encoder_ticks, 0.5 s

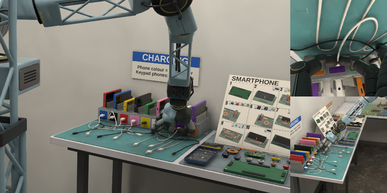R joints 76 74 41 93 -68 4 -77, 698 -509 23, 63 0 -78, 20 97 16, 0, tips 0 -13 155, 30 96 175, 0 7 158, -30 97 175. Torso joints 645. Camera -938 -542 495, 97 10 -20, 12 -99 5
2917,2893,2517,3102,1272,2093,1177,0,0,-13,155,30,96,175,0,7,158,-30,97,175,645

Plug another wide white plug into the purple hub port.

2919,2894,2524,3104,1270,2100,1169,22,0,-25,159,30,124,158,0,21,160,-30,125,157,645
